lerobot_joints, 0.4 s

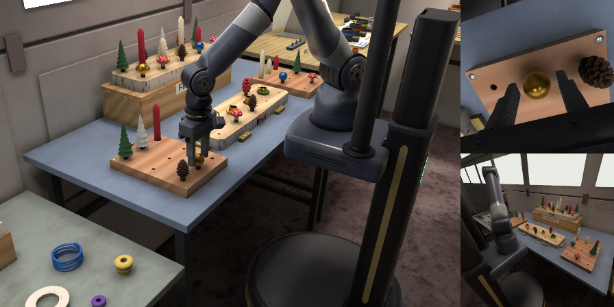R joints -59 45 85 0 49 60, 307 404 68, 0 -1 -100, 2 100 -1, 50. Torso joints 522. Base. Camera -281 1282 680, 42 -76 -49, -86 -50 4
{"j1.pos": -58.6, "j2.pos": 45.4, "j3.pos": 85.3, "j4.pos": -0.2, "j5.pos": 49.4, "j6.pos": 59.8, "grip.pos": 45, "t1.pos": 521.9, "forward.pos": 0.0, "left.pos": 0.0, "turn_left.pos": 0.0}

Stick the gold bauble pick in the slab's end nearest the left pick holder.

{"j1.pos": -58.4, "j2.pos": 46.0, "j3.pos": 85.6, "j4.pos": 0.3, "j5.pos": 48.5, "j6.pos": 59.2, "grip.pos": 45, "t1.pos": 521.9, "forward.pos": 0.0, "left.pos": -0.1, "turn_left.pos": 0.0}
